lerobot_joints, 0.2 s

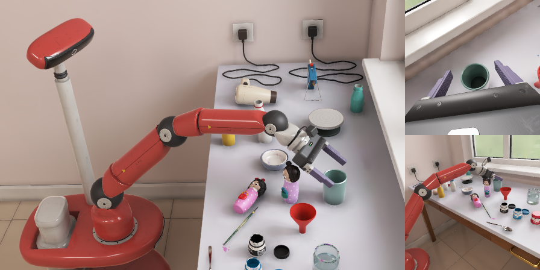R joints -2 40 -31 44 12 42 -170, 819 -190 863, 76 -36 -54, -44 -90 -2, 97. Torso joints 186. Camera 618 -1492 1942, -11 81 -58, 99 7 -8
{"j1.pos": -1.7, "j2.pos": 39.8, "j3.pos": -30.5, "j4.pos": 44.5, "j5.pos": 12.3, "j6.pos": 42.1, "j7.pos": -170.1, "grip.pos": 88, "t1.pos": 186.3}

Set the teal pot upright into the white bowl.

{"j1.pos": 1.6, "j2.pos": 44.1, "j3.pos": -28.7, "j4.pos": 34.7, "j5.pos": 12.5, "j6.pos": 53.0, "j7.pos": -170.2, "grip.pos": 88, "t1.pos": 186.0}
